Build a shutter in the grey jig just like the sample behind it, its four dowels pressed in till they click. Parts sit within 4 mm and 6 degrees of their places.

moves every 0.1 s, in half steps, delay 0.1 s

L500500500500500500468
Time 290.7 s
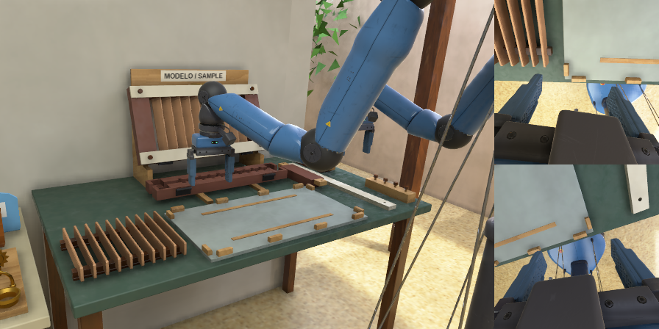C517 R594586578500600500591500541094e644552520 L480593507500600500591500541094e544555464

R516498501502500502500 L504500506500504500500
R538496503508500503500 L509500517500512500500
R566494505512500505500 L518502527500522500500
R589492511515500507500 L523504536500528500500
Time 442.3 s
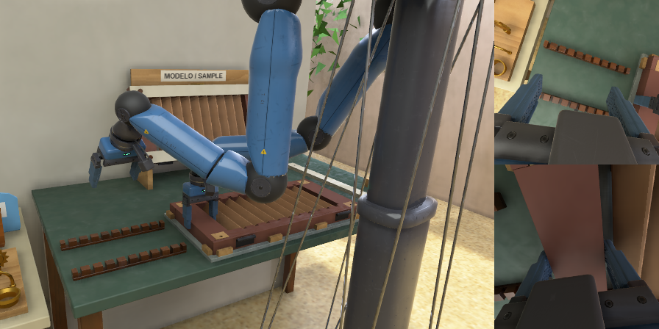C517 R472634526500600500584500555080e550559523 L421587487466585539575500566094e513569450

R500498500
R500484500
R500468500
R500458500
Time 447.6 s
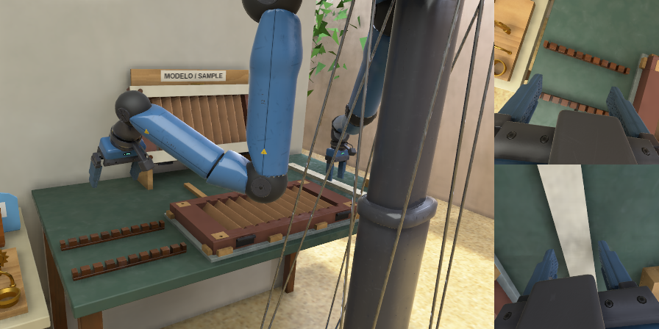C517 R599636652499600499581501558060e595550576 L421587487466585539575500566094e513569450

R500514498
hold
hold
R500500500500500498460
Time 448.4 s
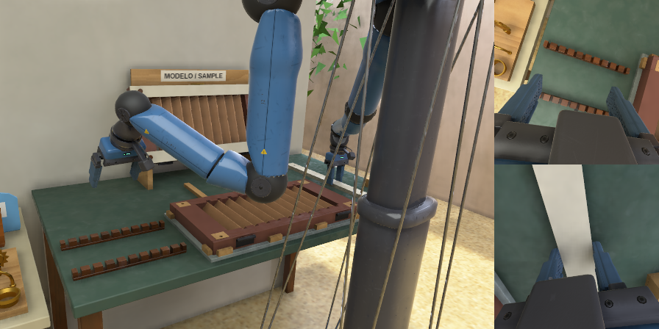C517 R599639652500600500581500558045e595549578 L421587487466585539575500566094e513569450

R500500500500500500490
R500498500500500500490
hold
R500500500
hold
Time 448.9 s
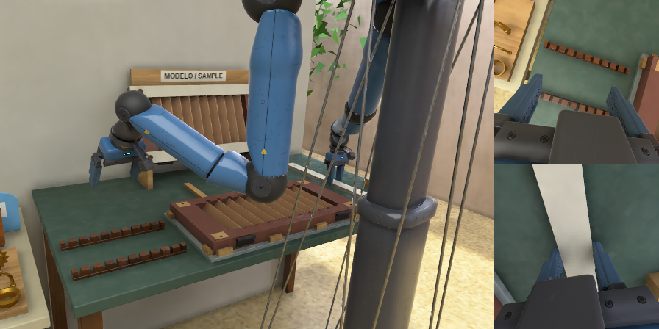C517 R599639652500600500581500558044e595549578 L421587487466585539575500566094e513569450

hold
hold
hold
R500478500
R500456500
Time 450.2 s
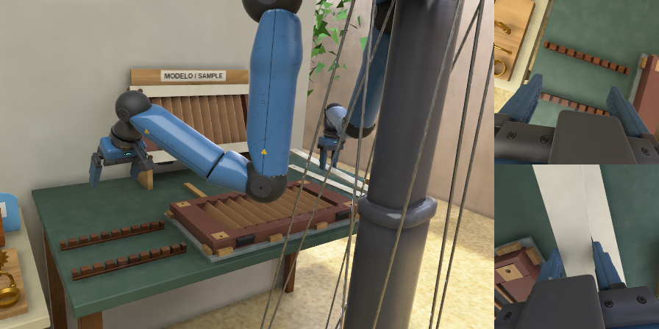C517 R587622643500600501592500540044e590559563 L421587487465585539575500566094e513569450

R431500453500534500500
R431500453500534502500
R432500451500534502500
R432500451500534500500
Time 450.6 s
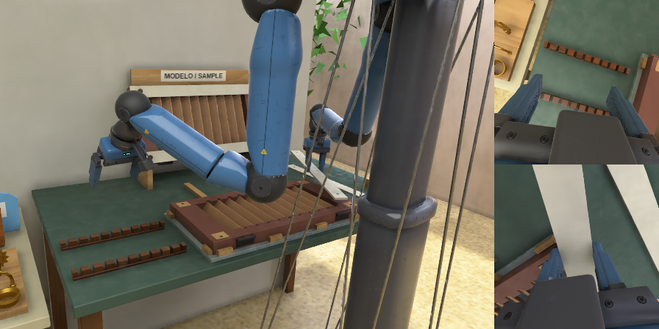C517 R571622633500600500599500513044e586563554 L421587487466585539575500566094e513569450

R431500453500534500500
R431500453498534502500
R431500453498534502500
R431500453500534500500
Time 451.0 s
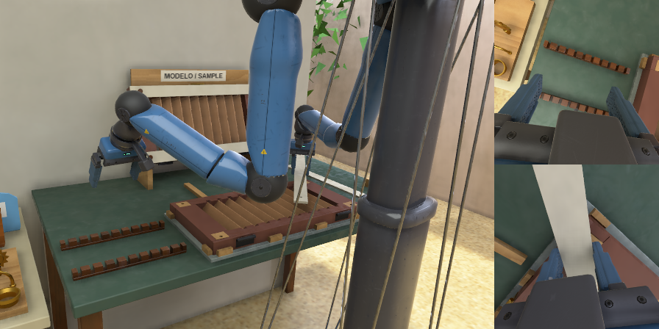C517 R556622622500600500599500486044e583565547 L421587487466585539575500566094e513569450

R431498453500534500500
R434500451500532502500
R434500451500534502500
R431498453500534502500
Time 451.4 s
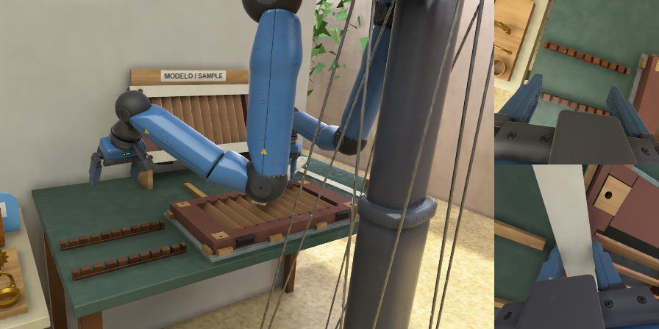C517 R540622611500600500592500460044e580566542 L421587487466585539575500566094e513569450

R431498453498534502500
R431500453498534500500
R431500453500534500500
R431498453500534502500
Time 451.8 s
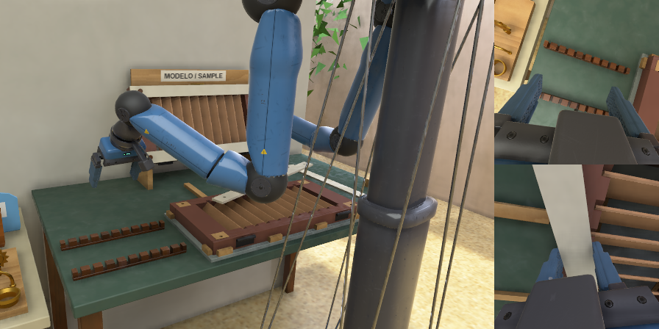C517 R525622600500600500578500437044e576566540 L421587487466585539575500566094e513569450

R435498453500532502500
R443500458500528500500
R460510471500520500500
R477518486500512502500
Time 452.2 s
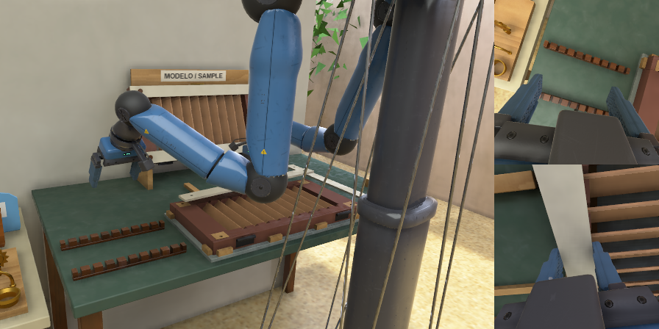C517 R510622590500600500559500420044e571565538 L421587487466585539575500566094e513569450

R490514495
hold
hold
hold
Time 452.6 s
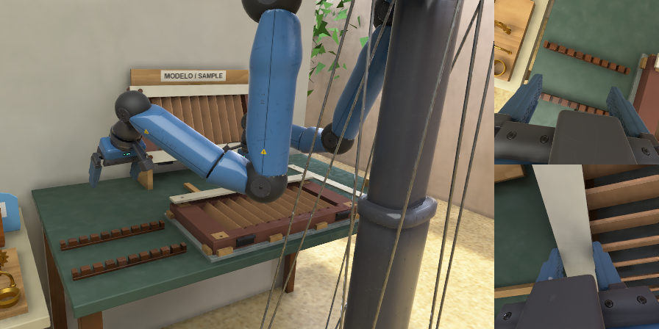C517 R507625588500600500555500416044e570565538 L421587487466585539575500566094e513569450

hold
hold
R502506498
R504514496
R502516496
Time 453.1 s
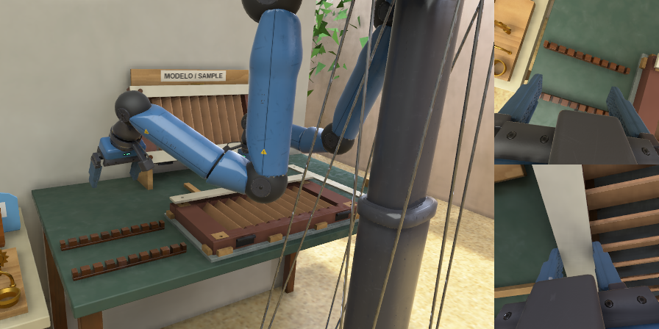C517 R507626588500600500555500416044e570565538 L421587487466585539575500566094e513569450

R500516498
hold
R500502500
hold
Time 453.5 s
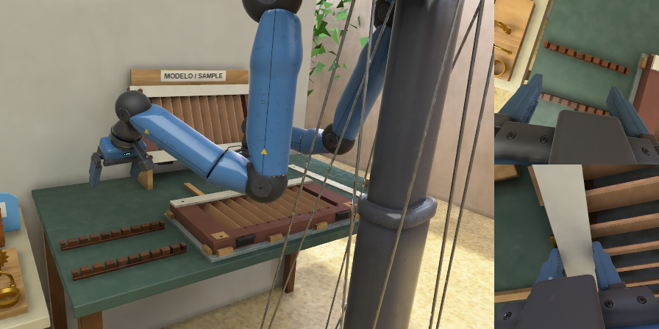C517 R508629588500600500555500417044e570565538 L421587487466585539575500566094e513569450

hold
R500502500500500500516
hold
hold
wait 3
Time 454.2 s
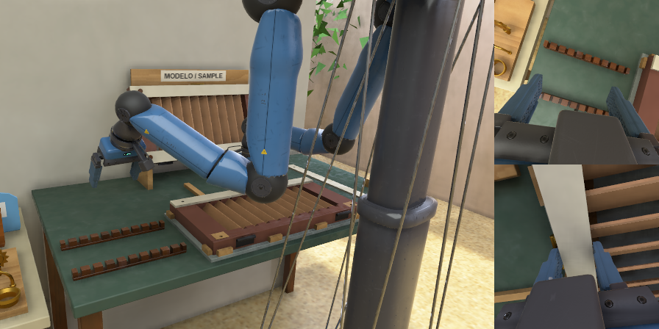C517 R508629588500600500555500417054e570565538 L421587487466585539575500566094e513569450

hold
hold
R502486500
R500462500
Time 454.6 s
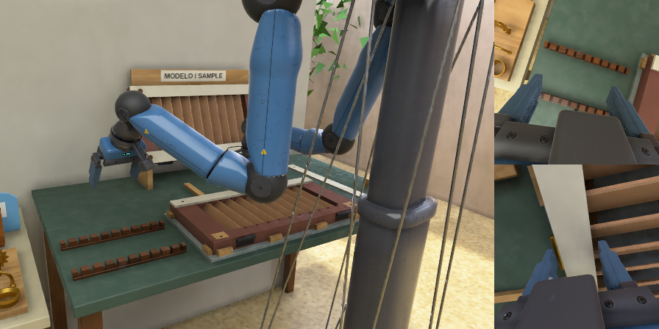C517 R508629588500600500555500417060e570565538 L421587487466585539575500566094e513569450

R512452507500494500500
R531460520500484500500
R550476534498474500500
R561492543498468500500
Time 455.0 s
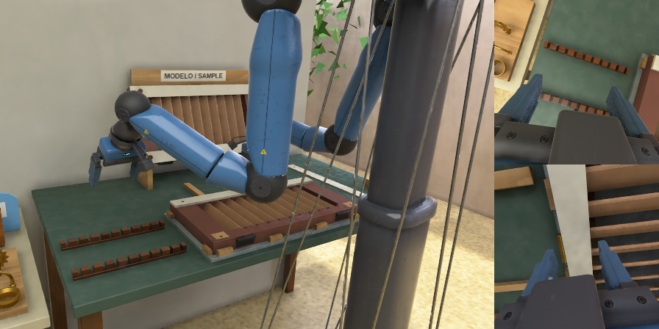C517 R512620591499600500562500422060e572565538 L421587487466585539575500566094e513569450

R567502547500466500500
R567502547502464498500
R567502547502464498500
R567502545500464500500
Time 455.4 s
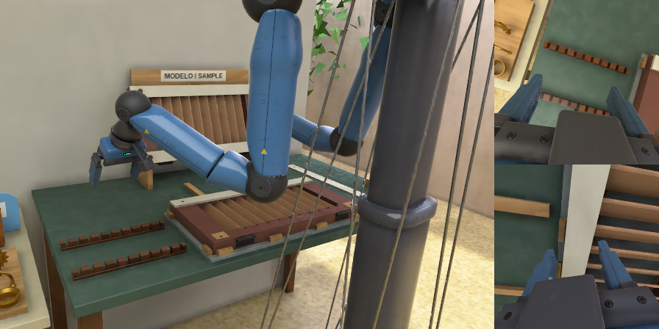C517 R527620601500600500581500441060e577566539 L421587487466585539575500566094e513569450

R565502545500464500500
R567502547500466498500
R567502547500466498500
R567502547500464500500
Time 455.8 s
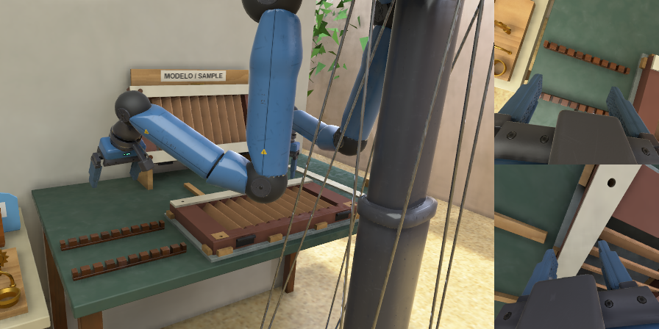C517 R542620612500600499594500465060e580566542 L421587487466585539575500566094e513569450

R567502547502464500500
R567502547502464498500
R565500545500464498500
R565500545500464500500
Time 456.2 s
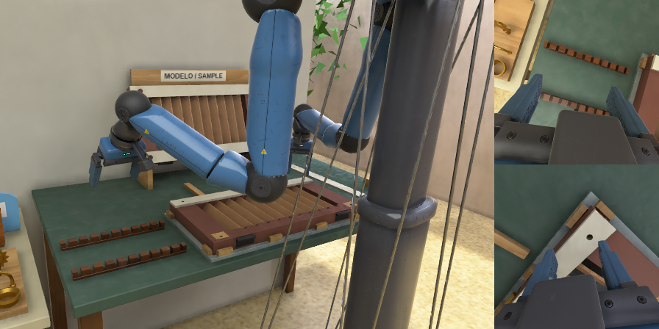C517 R557621622500600500600500493060e583565546 L421587487466585539575500566094e513569450

R567502547502464500500
R567502547502464500500
R567502547500466498500
R567502547500466498500
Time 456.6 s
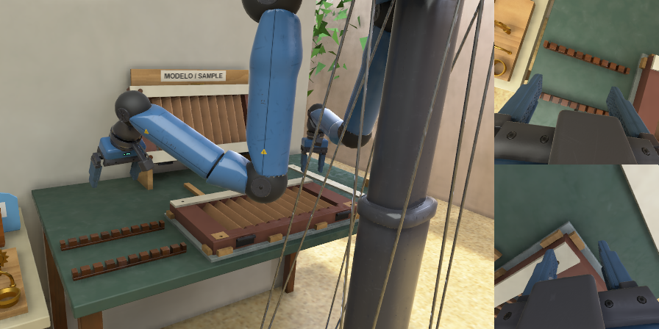C517 R572621633499600500598501520060e586563553 L421587487466585539575500566094e513569450

R565500545500464500500
R565500545500464500500
R567502547502466498500
R567504547502470498500
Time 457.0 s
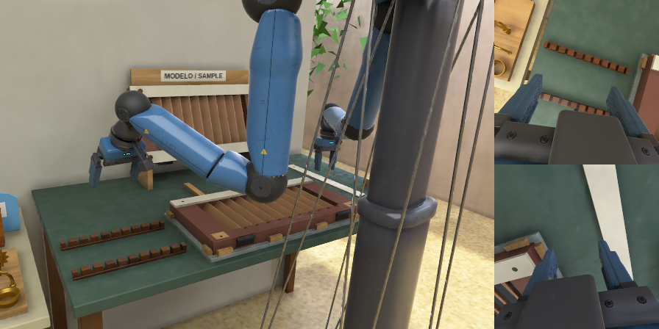C517 R587622643500600499589501546060e590559562 L421587487466585539575500566094e513569450

R559506543500478500500
R544508531500490500500
R527506518
R512502507
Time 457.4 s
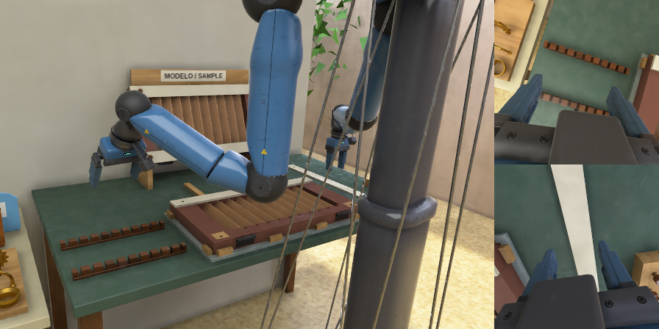C517 R598624651500600499582501558060e595553572 L421587487466585539575500566094e513569450

hold
hold
hold
hold
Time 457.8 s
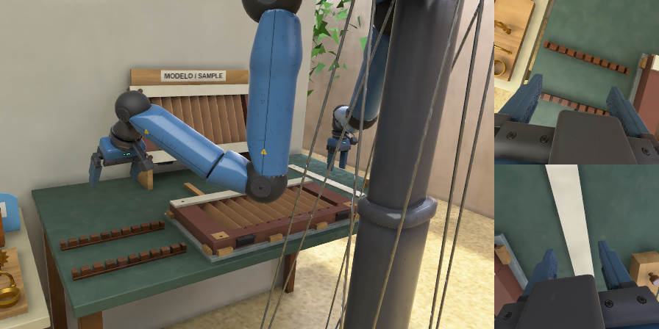C517 R599624652500600500582500557060e595553573 L421587487466585539575500566094e513569450

R500524500500498500500
R498550500
R498562500
R498564500
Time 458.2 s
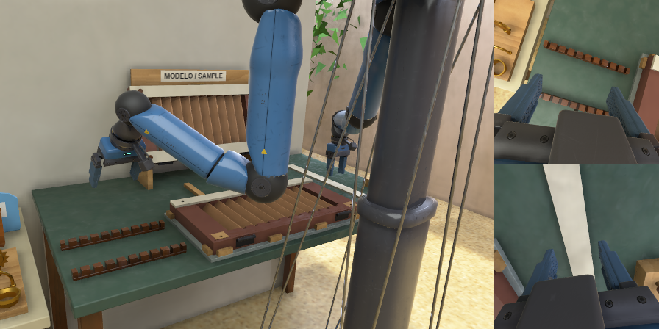C517 R599631652500600499581500558060e595552574 L421587487466585539575500566094e513569450

R500550500
R500532498
R500514498
hold
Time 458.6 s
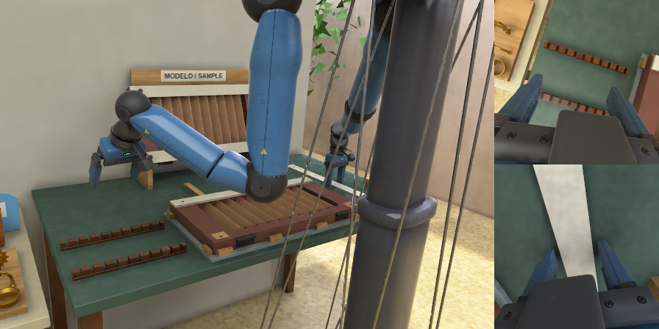C517 R599641651500600499581500558060e595547580 L421587487466585539575500566094e513569450

hold
R500500500500500500460
R500500500500500500460
R500500500500500500460
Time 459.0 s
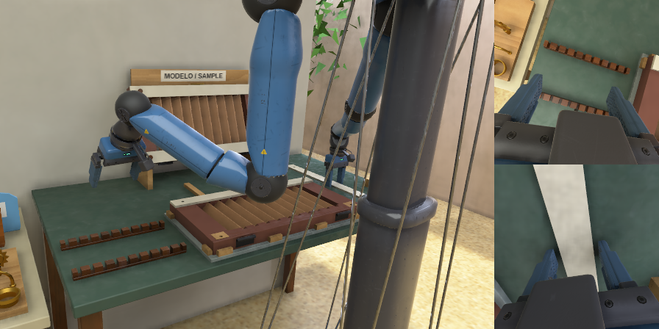C517 R599641651500600500581500558060e595547580 L421587487466585539575500566094e513569450

R500500500500500500460
R500498500500500500460
R500498500500500500490
R500498500500500500490
R500500500500500500490
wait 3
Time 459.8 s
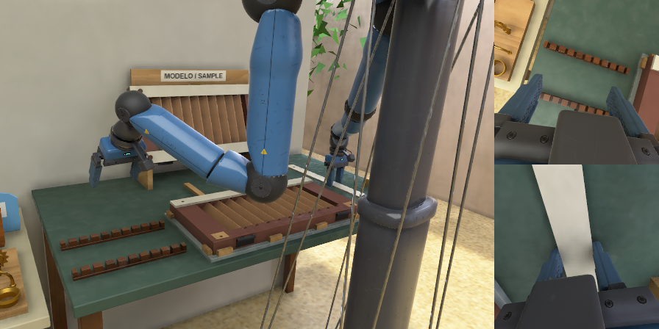C517 R599641652500600500581500558044e595547580 L421587487466585539575500566094e513569450

hold
R500478500
R500456500
R500440498
R498432496500502500500
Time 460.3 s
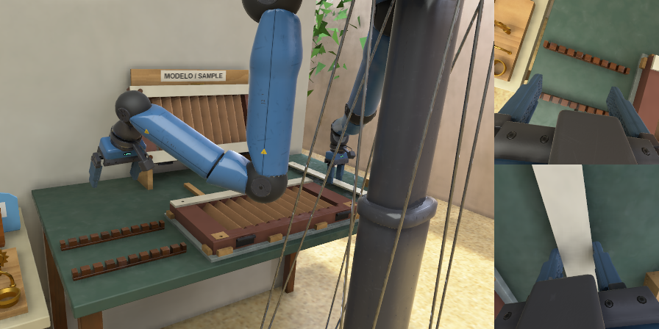C517 R599637652500600500581500558044e595550577 L421587487466585539575500566094e513569450

R490436479500508500500
R479448456500516500500
R469472433500526500500
R460492417500532500500
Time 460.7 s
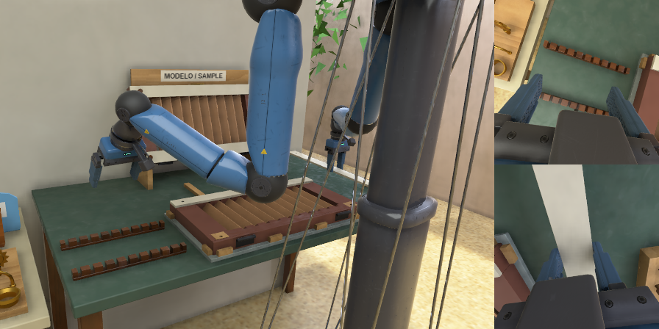C517 R596623647500600500585500553044e594557567 L421587487465585539575500566094e513569450

R457500408498534502500
R457500408498536502500
R457502408498536500500
R457502408498534500500
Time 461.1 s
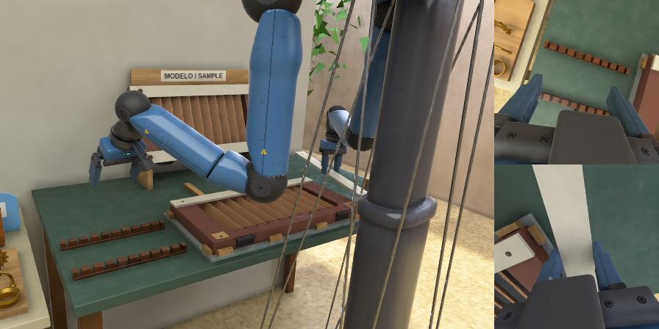C517 R587622628500600500596500528044e591565548 L421587487466585539575500566094e513569450

R457502408500534500500
R457502410500534500500
R457500410498534502500
R457500408498536502500
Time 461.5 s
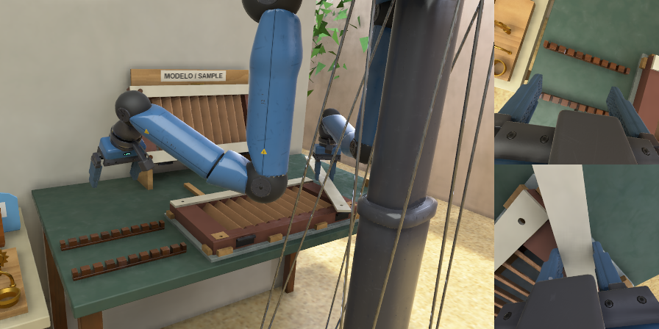C517 R577622608501600501600499501044e591569529 L421587487466585539575500566094e513569450

R457502408500536502500
R457502410500534502500
R457500410498534500500
R457500410498534500500
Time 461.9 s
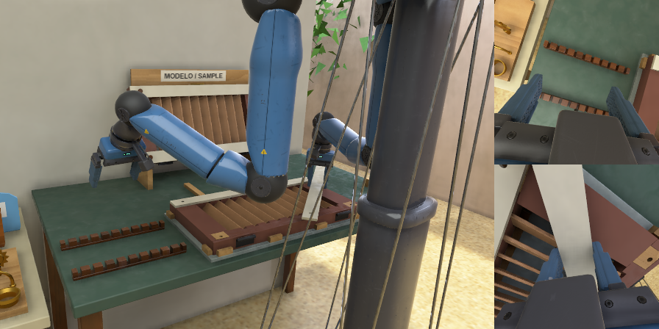C517 R568622587500600501597500474044e596569512 L421587487466585539575500566094e513569450

R457502410498534502500
R457502410498534502500
R457500410500534502500
R457500410500534502500
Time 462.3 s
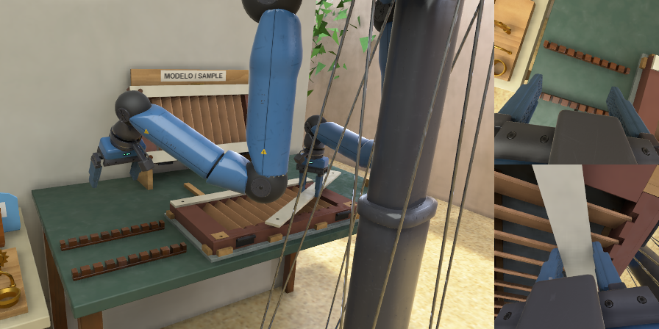C517 R558622567501600500586499449044e605567503 L421587487466585539575500566094e513569450

R457502410498534502500
R457502410498534502500
R458502415498534502500
R462504423498530502500
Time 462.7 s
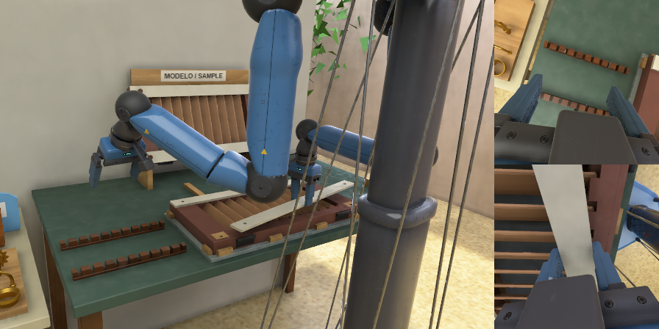C517 R549622547500600501569500427044e617565506 L421587487466585539575500566094e513569450

R472512446498520500500
R482520469498512500500
R491514485
hold
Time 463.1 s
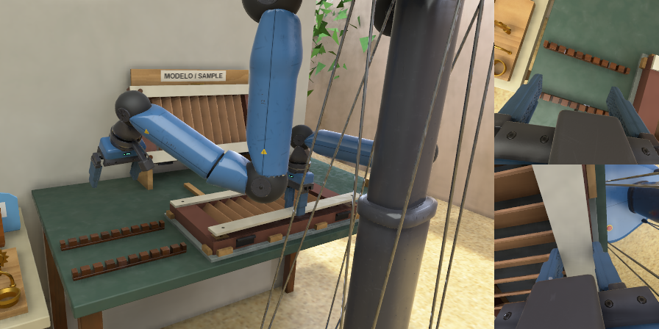C517 R543625535500600500555500417044e619565513 L421587487466585539575500566094e513569450

hold
hold
R500508500
R500516498
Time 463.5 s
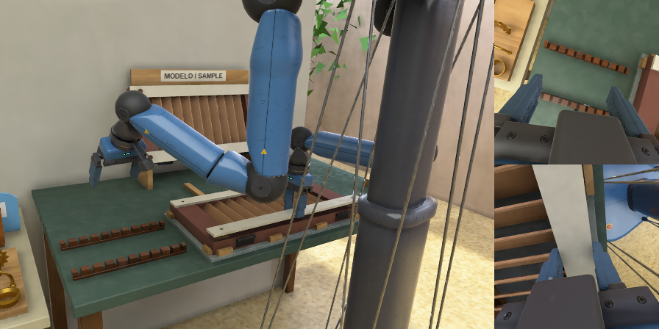C517 R542625534500600500555500417044e619565513 L421587487466585539575500566094e513569450

R500518498500500502500
R500516500
R500508500
hold
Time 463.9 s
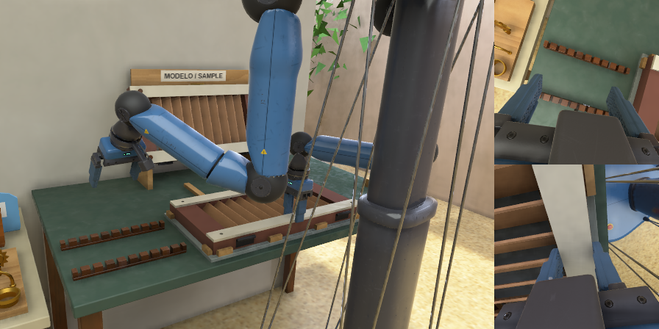C517 R542629534499600500555500416044e620565513 L421587487466585539575500566094e513569450

R500504500
hold
R500504500500500500516
hold
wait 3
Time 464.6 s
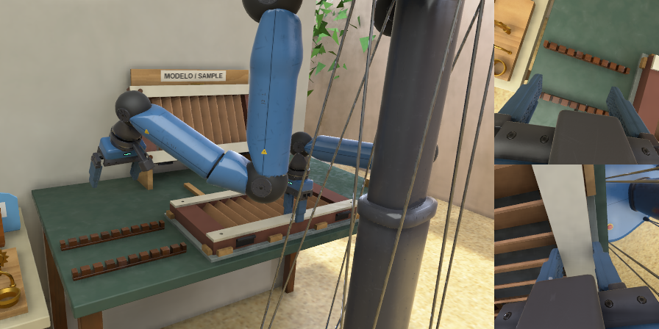C517 R542629534499600500555500416049e619565513 L421587487466585539575500566094e513569450

hold
R500494500
R500474500
R504454504
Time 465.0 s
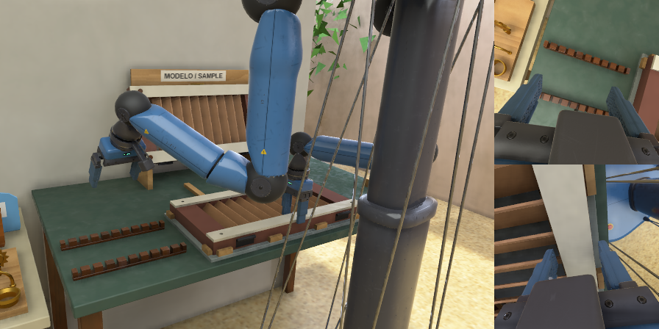C517 R542628534499600499555500417060e620565513 L421587487466585539575500566094e513569450

R514454527500492500500
R526466556500482500500
R536480579500476500500
R545492592500472498472
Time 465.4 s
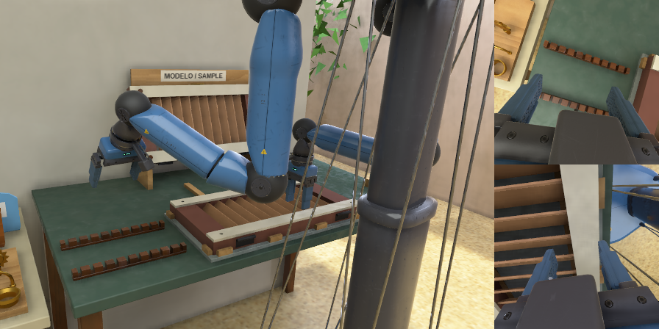C517 R546619543499600499562500422060e619565509 L421587487466585539575500566094e513569450

R547498596502470498500
R549500596502470500500
R551500594502470500500
R555498592502470498500
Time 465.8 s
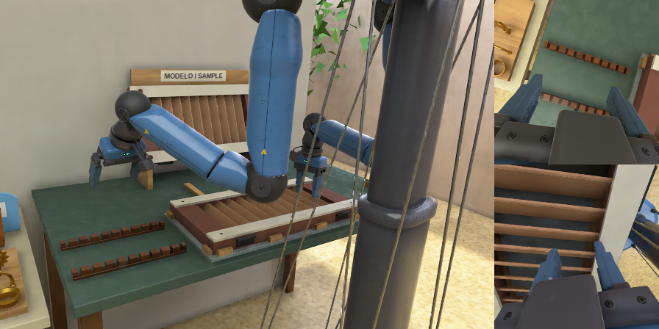C517 R557619564499600499578500438042e609566502 L421587487466585539575500566094e513569450

R559498591502470498500
R563498589502468498500
R568498585502468498500
R572498582502468498500
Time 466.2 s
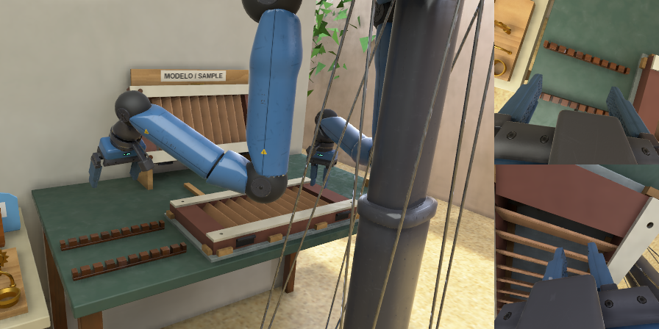C517 R570618583499600499591501458032e598568507 L421587487466585539575500566094e513569450

R576498578502468498500
R579498574500468498500
R579498574500468498500
R579498574502468498500
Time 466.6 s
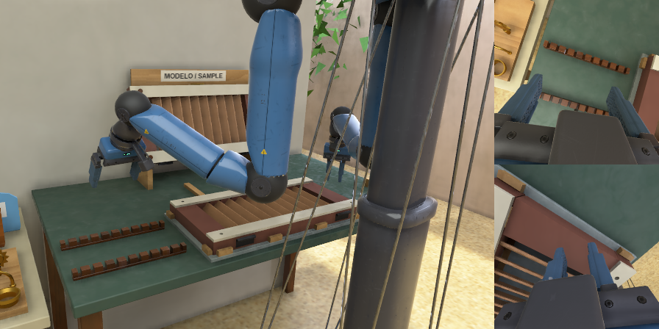C517 R587618600499600499598501481032e593569519 L421587487466585539575500566094e513569450

R579498574502468498500
R579496574500468498500
R579496574500468498500
R579498574502468498500
